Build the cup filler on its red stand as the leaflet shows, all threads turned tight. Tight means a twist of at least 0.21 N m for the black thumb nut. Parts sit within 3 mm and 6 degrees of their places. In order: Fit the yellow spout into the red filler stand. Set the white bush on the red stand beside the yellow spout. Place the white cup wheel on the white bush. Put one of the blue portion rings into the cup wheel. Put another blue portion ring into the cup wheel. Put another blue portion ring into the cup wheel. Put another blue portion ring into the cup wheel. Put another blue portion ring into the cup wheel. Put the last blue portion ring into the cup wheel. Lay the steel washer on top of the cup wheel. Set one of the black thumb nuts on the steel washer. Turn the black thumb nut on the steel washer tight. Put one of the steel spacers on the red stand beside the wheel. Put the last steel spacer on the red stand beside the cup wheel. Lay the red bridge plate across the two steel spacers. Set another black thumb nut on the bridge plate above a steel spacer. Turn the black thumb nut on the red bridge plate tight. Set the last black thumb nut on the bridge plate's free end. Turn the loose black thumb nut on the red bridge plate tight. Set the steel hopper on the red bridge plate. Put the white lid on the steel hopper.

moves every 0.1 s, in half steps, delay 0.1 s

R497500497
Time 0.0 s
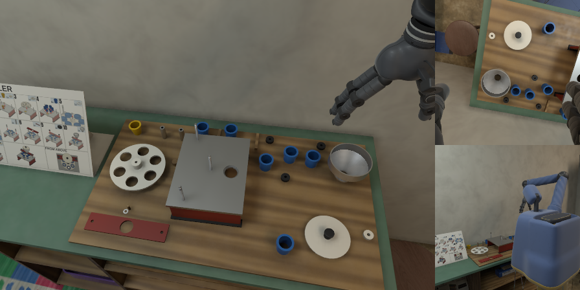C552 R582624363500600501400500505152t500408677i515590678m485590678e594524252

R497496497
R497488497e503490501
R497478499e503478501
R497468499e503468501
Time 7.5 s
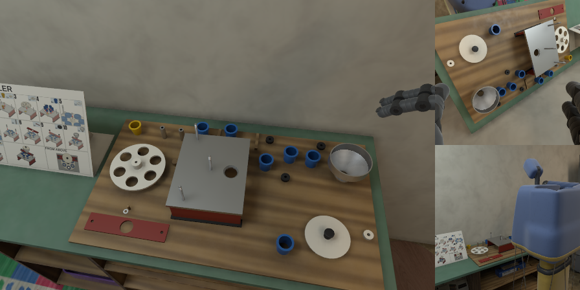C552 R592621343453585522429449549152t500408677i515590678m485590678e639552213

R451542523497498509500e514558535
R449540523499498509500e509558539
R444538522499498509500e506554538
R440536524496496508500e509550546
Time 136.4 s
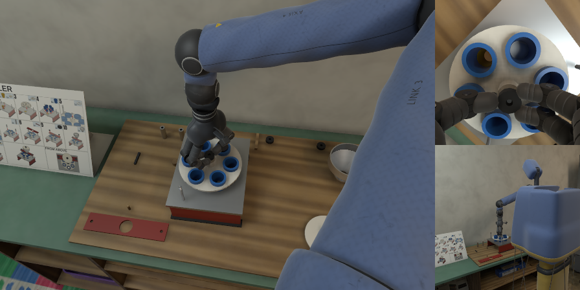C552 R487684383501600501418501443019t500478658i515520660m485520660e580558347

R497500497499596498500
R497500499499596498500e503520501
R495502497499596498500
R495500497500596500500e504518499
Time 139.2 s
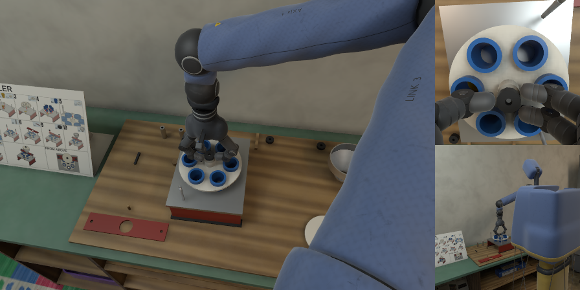C552 R487684382501600499401501517029t500474658i515525660m485525660e579556348

R498500501503408501500e501496497
R497500499500410500500
R497500499500408500500
R496500501500406500500
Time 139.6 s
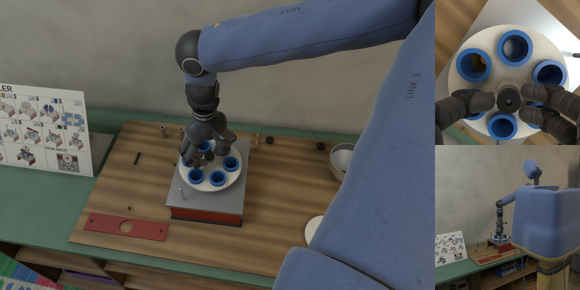C552 R487685383501600500414501450029t500474658i515525660m485525660e578554348

R497502499501404502500e493480498
R497500499501404502500
R496498499501404502500
R495500497500404500500e492480501
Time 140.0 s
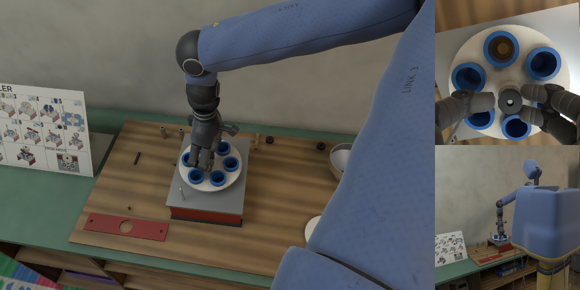C552 R487685383500600501468501405029t500474658i515525660m485525660e577550348

R497500497500404500500
R495500497501406502500e491478499
R497502497501404502500
R497500497501404502500
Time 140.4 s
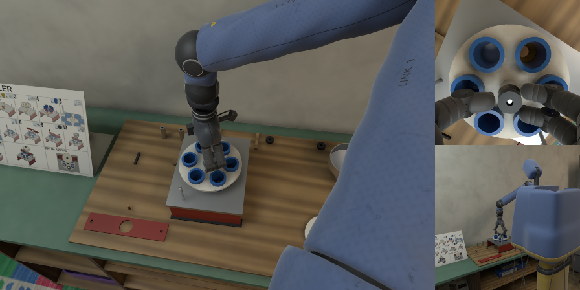C552 R487685383500600501530501405029t500474658i515525660m485525660e575546348

R497500497500404500500e489474499
R497500497500404500500
R497500497501404502500
R499500496501404502500e491480499
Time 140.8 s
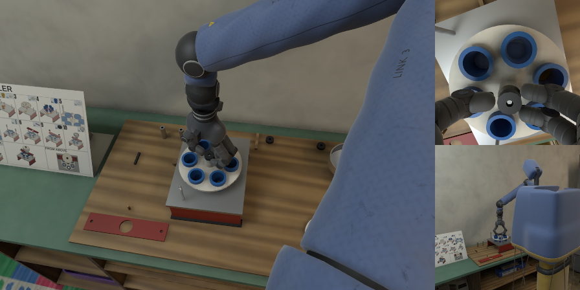C552 R486685383499600500590501456029t500474658i515525660m485525660e572541348

R501500496501404502500
R499500496501404502500e483474499
R499500496500404500500
R497498497500404500500
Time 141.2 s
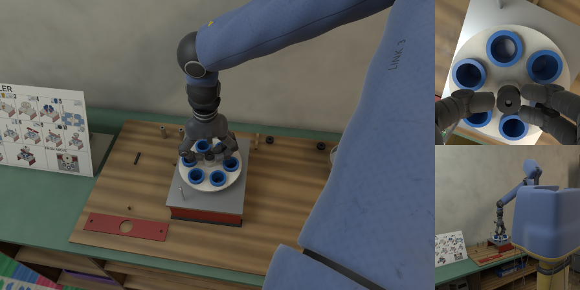C552 R486685382499600500596501527029t500474658i515525660m485525660e569536348

R498500494501404502500e483476499
R501500496501404502500
R499500496500428500500
R499500498500468500500
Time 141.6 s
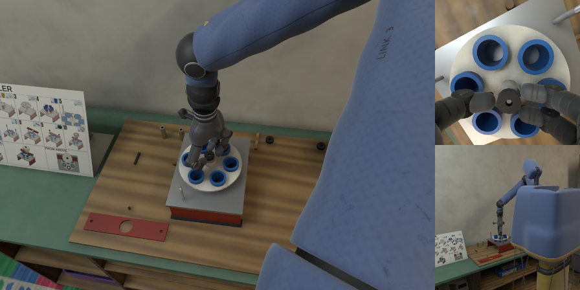C552 R486684382499600499554501584029t500474658i515525660m485525660e565530348

R497500499
hold
Rt500501500i500499500m500499500
R497500499t500505500i500495500m500495500
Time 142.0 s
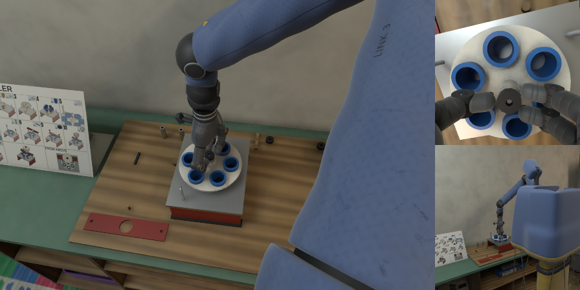C552 R487685382499600499542501591029t500474658i515525660m485525660e564529348

Re511516501
Ri500495500m500495500
R499502498500502500500t500498500i500500499m500501500
R497500499500506500500t500504497i500497498m500497498
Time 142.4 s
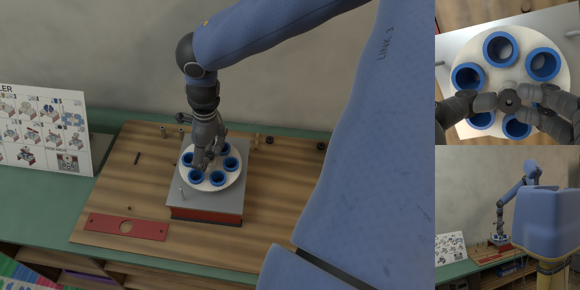C552 R486684382499600499542501591020t500477659i515520660m485520660e565531348

R497500499500508500500t500510494i500493496m500492496
R497502499500532500500t500509495i500493497m500493496
R497500499499568498500t500507497i500494498m500494498
R497500499499590498500t500508497m500494498
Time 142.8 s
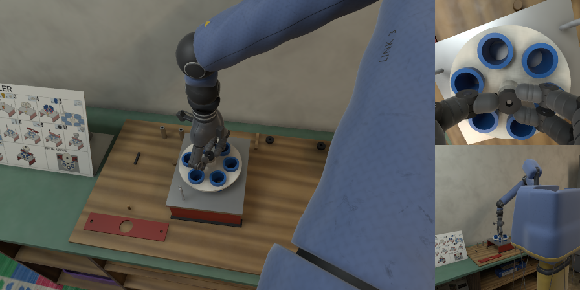C552 R486685382499600499558501581017t500479657i515518658m485519658e566532348

R496500499501596497500t500509497i500493498m500493498e518522498
R496500499502596499500
R498500501500596500500
R498502501499596498500t500507497i500494498m500494498e517526501
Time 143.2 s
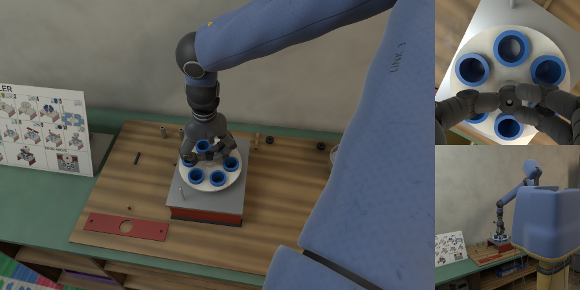C552 R486684382499600500597501523017t500479658i515518659m485519659e570538348

R498502501499598498500t500506497i500495498m500495498
R498502501499596498500t500505498i500496499m500496498e513520500
R498502501500598500500t500504498i500497499
R498502501502596499500t500504499m500497499
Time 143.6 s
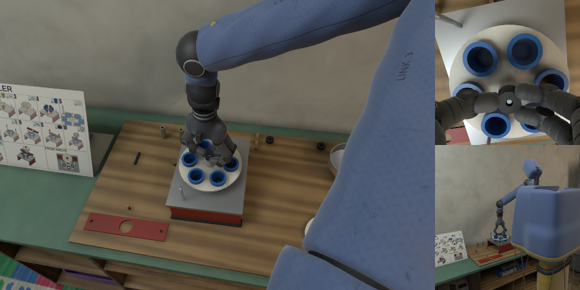C552 R486684383499600500588501453017t500479658i515518660m485519660e573543348

R498502501499596498500t500503499e511522501
R497502499499596498500
R497502499499598498500e508518499
R499502498499596498500
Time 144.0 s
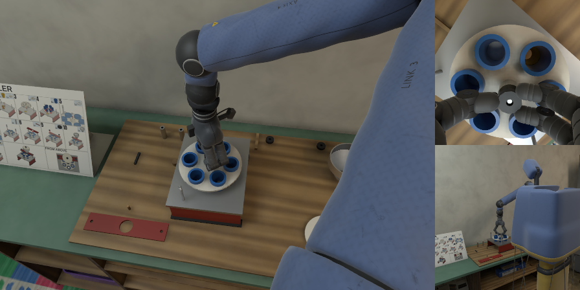C552 R487684383500600501534501406018t500479658i515519660m485519660e576548348

R499502498499594498500m500496498
R499502498502596499500e508520499
R497502499502596499500
R497502499499596498500t500504498m500496498
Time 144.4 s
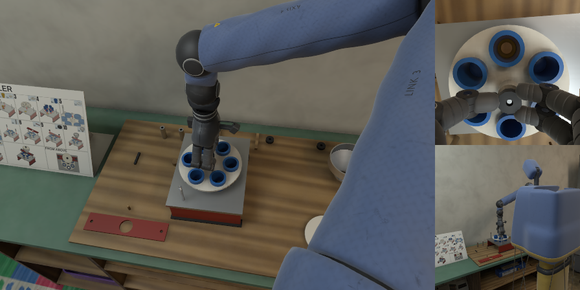C552 R487684383500600501463501407018t500479658i515519660m485519660e578552348

R499502498499598498500e506520500
R497502499499596498500
R497502497499596498500e506516500
R497502497500596500500i500496498m500495498
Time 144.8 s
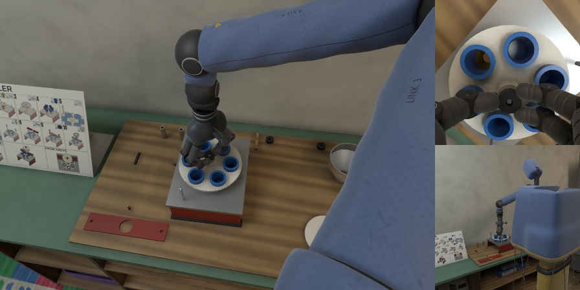C552 R487685382501600500411501455018t500479658i515519660m485519659e579557348

R497502497500596500500t500505498
R497502497499596498500e508514498
R497502497499596498500
R495500497499596498500i500496499
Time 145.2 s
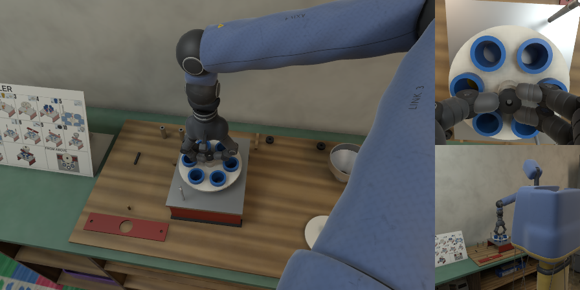C552 R487685382501600500403501525017t500479658i515518659m485518659e581560347

R495500497499596498500e506518500
R495502497499596498500
R495502497501596497500e508514498
R495502497502596499500t500505498i500497499m500497499
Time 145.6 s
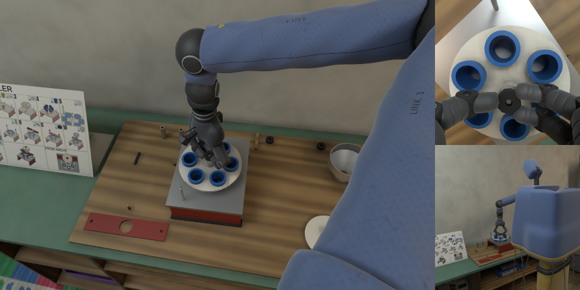C552 R487685382501600499445502583017t500478658i515518660m485518659e582565347

R495500497500596500500e509514495
R496500499500578500500
R496502499499542498500
hold
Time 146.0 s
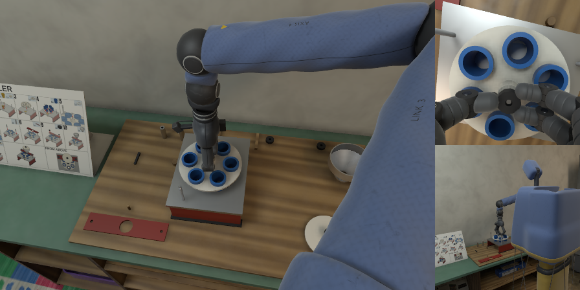C552 R487685382500600499503501600018t500478658i515518660m485518659e583568347

R496502499500500500500t500504499i500498499
hold
Rt500502499m500498499
R497502499500496500500t500501500i500499500m500499500e496486501
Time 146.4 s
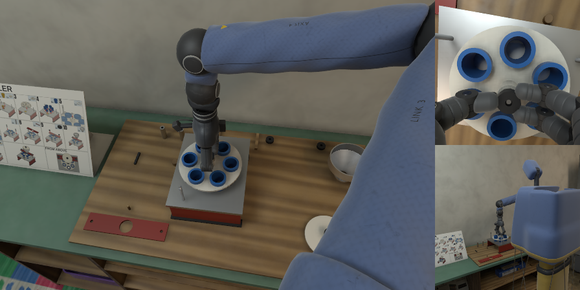C552 R487685382500600499505501600018t500478658i515518660m485518659e583568347

R497502499500494500500t500499500i500501500m500501500e492478502
R497502497500488500500t500497500i500503500m500503500e492470501
R497502497500468500500t500496500i500504500m500505500
R499500498500436500500i500504500e492482502
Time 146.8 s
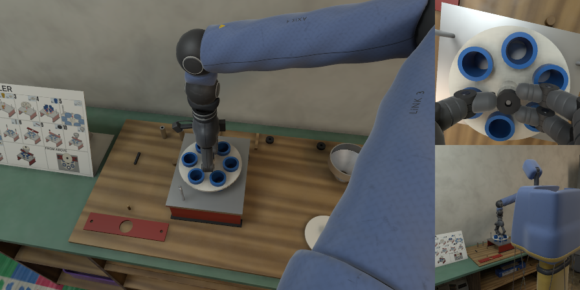C552 R487685382500600499501501600020t500476658i515519660m485519659e582564347

R499498498500414500500i500503500m500504500
R499500498501404502500i500503500e494478500
R499502498501404502500
R499500498500404500500e494476500
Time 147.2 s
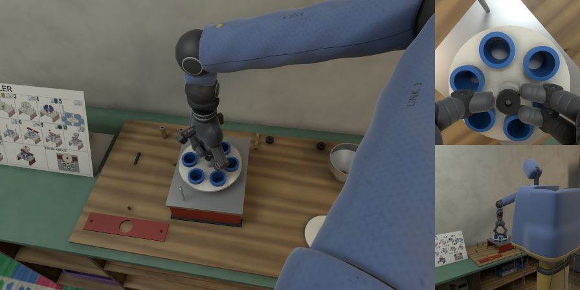C552 R487685382500600499438501579028t500473659i515524660m485524659e580560348

R499500498500404500500
R500500500500406500500
R498500501501408502500m500500501e496482499
R498500501501412502500e499490498
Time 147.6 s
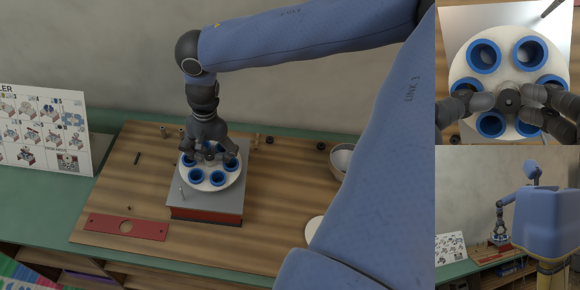C552 R487685382501600499404501527029t500473659i515525660m485525659e579556348

R498500501500410500500
R499502498500406500500
R497500499500406500500
R496500499501406502500
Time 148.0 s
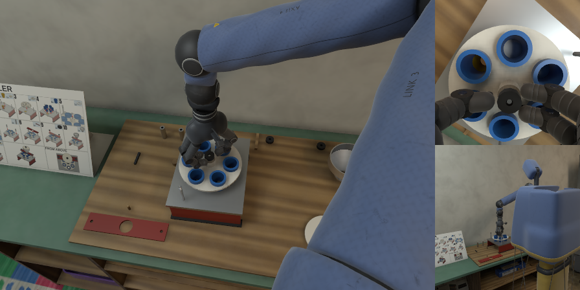C552 R487685382501600500412501452029t500473659i515525660m485525660e578553348

R496500501501404502500e493476498
R497500499500404500500
R495500497500404500500
R496500499501404502500e496484499
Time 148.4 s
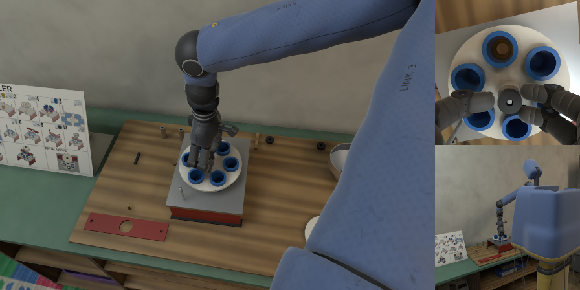C552 R487685383501600500466501406029t500473659i515525660m485525660e576549348

R497500499501404502500
R497500497501404502500e491476499
R497502497501404502500
R495498497501404502500
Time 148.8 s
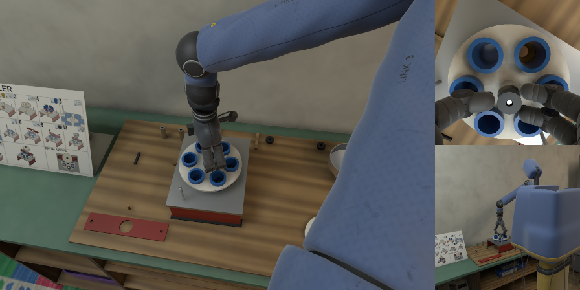C552 R487685383500600501537501407029t500473659i515525660m485525660e574545348

R497500497500404500500e487478500
R497500497502404499500
R497500497501404502500e487476498
R499500496501404502500
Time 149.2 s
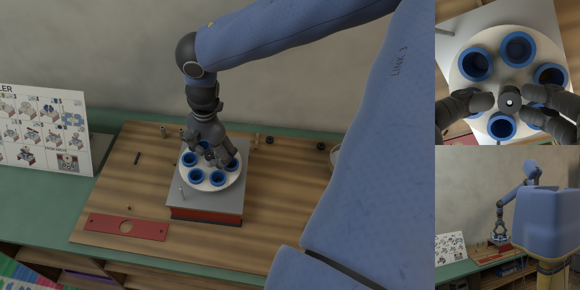C552 R486685383499600501589501455029t500473659i515525660m485525660e571540348

R498500494501404502500
R498500494500402500500e484476501
R497500497500404500500
R497500497500404500500e479472501
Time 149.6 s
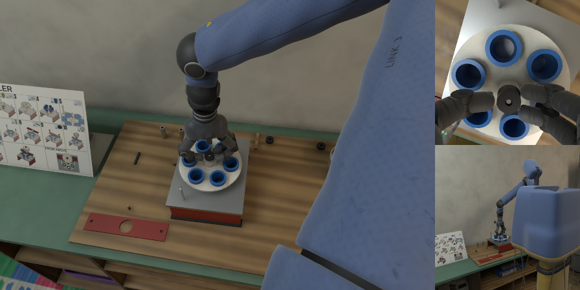C552 R486685382499600500597501526029t500473659i515525660m485525660e568535348

R499500496501404502500
R501500496501404502500e480472498
R501500496500410500500
R499498498500444500500
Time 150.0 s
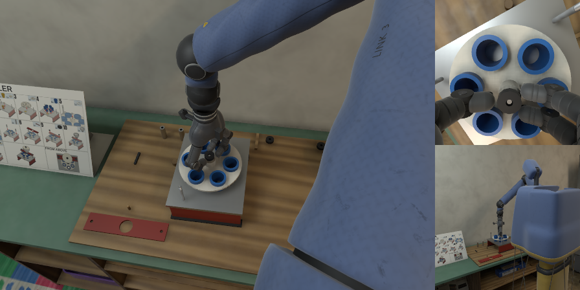C552 R487685382499600499556501583029t500473659i515525660m485525660e564529348

R497500499500480500500
R499502498
hold
Rt500505500i500496500m500495500
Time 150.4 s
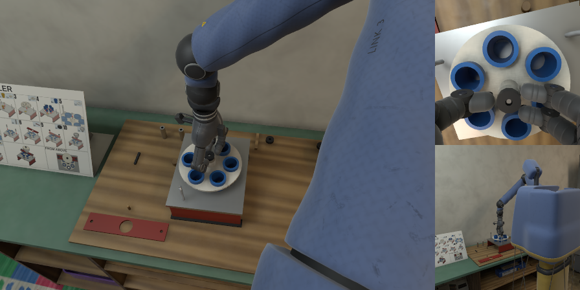C552 R487685382500600499541501591029t500473659i515525660m485525660e562527348

R497500497500502500500i500495500e508508499
Rt500505500m500495500e517520501
R497500499500502500500t500499500i500501500m500500499e521524499
R497500499500502500500t500504497i500496498m500496497e519524500
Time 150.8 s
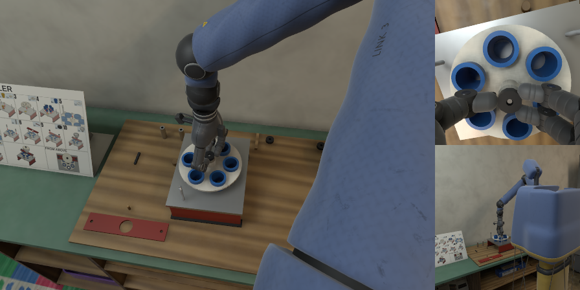C552 R487685382499600499542501591022t500477659i515521660m485521661e563529348

R497502499500506500500t500510494i500492496m500491495e519526500
R497502499500516500500t500514492i500489494m500488494e523534501
R496500499499546498500i500490496m500490496e532546500
R496500499499578498500t500512494i500490496m500490496
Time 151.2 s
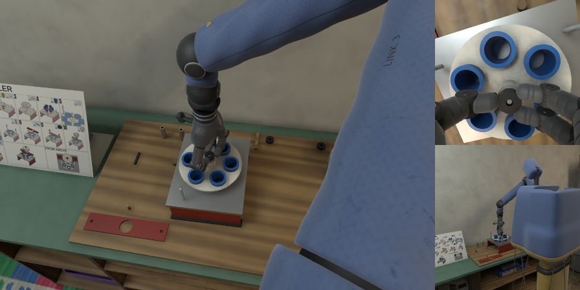C552 R487685382499600499551501586018t500478657i515519659m485519659e568534348

R496498501501594497500t500511495i500491497m500490497
R496500501501596497500m500491497e516524499
R496500501500596500500t500510495i500493497m500492497
R496500501500596500500t500509496m500493497e514520498
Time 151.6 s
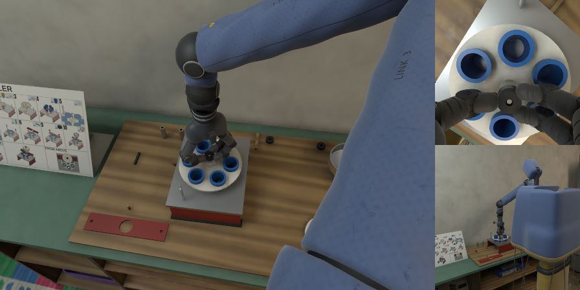C552 R486685382499600500594501534018t500479658i515519659m485519659e573542348

R498500501500596500500t500508496i500494497m500494497
R498500501499596498500t500507497i500495498m500494498
R499500503499596498500t500506497m500495498e510518499
R499500503499598498500i500496498
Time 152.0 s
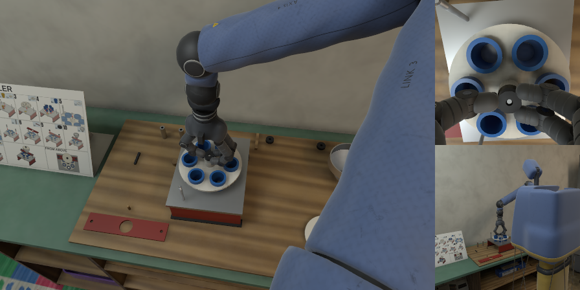C552 R486685382499600500593501463018t500478658i515519659m485519660e576547348

R498500501501596497500
R500502500501596497500t500505498e510518499
R500502500500596500500
R500500500500596500500
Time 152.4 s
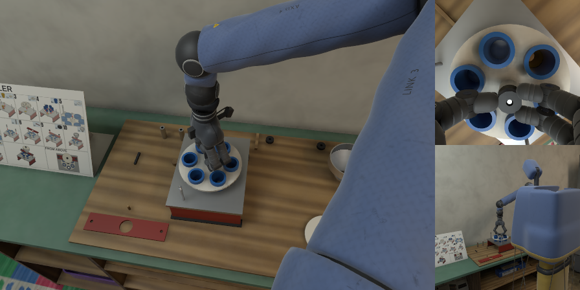C552 R487685383500600501545501411019t500478658i515520659m485519660e577551348

R500500500499594498500e508516499
R499502498499590498500e501504502
R499502498499592498500e500496500
R499500498499594498500
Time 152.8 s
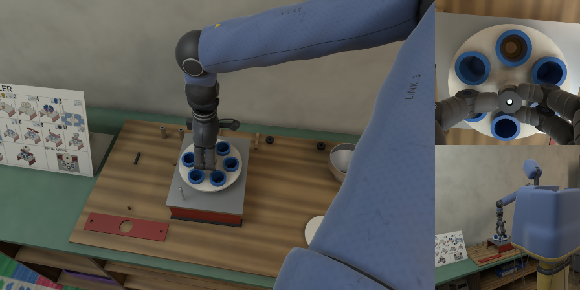C552 R487685383500600501477501403019t500478658i515520660m485519660e579555348

R499500498499594498500
R499502496502596499500t500506497i500495498e506520500
R499500496502598499500
R499500496499596498500
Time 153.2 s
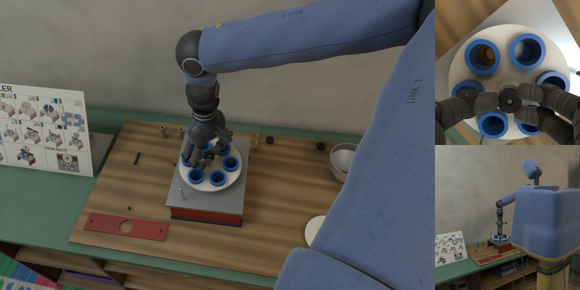C552 R487685383501600501419501442019t500478658i515520660m485519660e580557348

R499502496499596498500e506520500
R497500497500596500500
R496500495500598500500e505512496
R497502497499596498500
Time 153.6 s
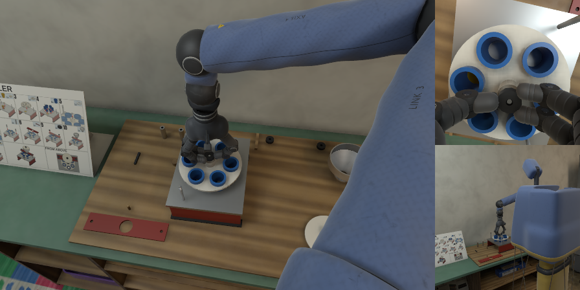C552 R488685382501600500401501511019t500478658i515520660m485519660e581562347

R495500497499594498500
R495500497500596500500e510518497
R495502497500598500500
R495502497499596498500
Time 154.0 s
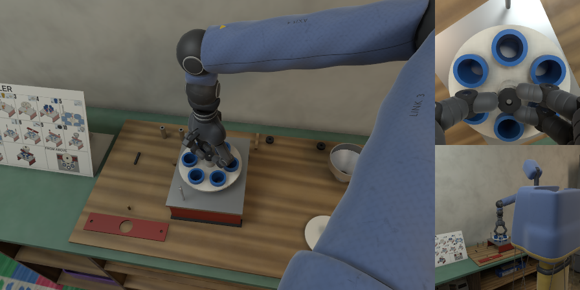C552 R487685382500600499432501574019t500478658i515519660m485519660e582565347

R495500497499596498500e504514499
R493500498499596498500
R495500497500572500500
R495500497500532500500
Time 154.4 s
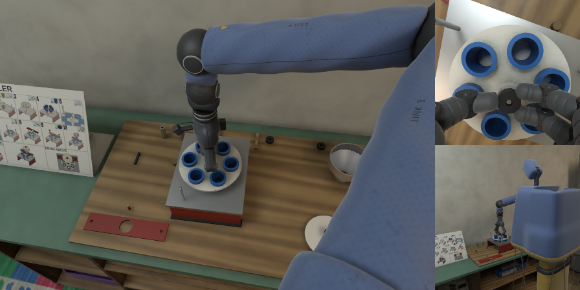C552 R487685382500600499496501600019t500478658i515519659m485519659e583569347

hold
R496500499
hold
Rt500503499i500498499m500498499e498490501
Rt500499500i500501500m500501500e494480502
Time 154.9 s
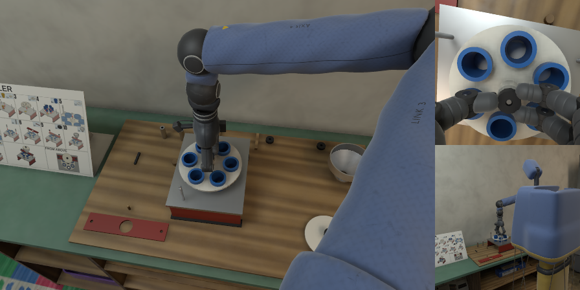C552 R487685382500600499504501600019t500478658i515519659m485519659e584570347

R496500499500492500500t500498500i500502500m500502500e490476503
R497502497500486500500t500497500i500503500m500503500e494472500
R497500499500462500500t500497500i500504500m500504500
R499500498500430500500e492482502
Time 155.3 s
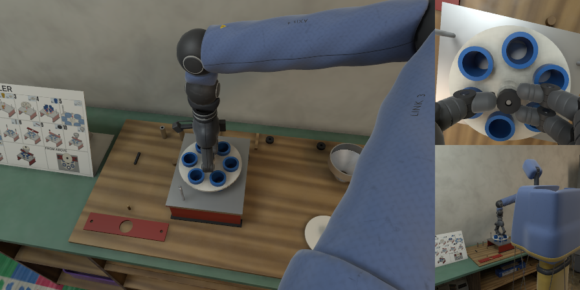C552 R487685382500600499499501600023t500475658i515521660m485521660e582565347

R501500497500410500500
R501502497501404502500m500501500e496480499
R499502498501404502500i500501500m500501500
R499498498500404500500
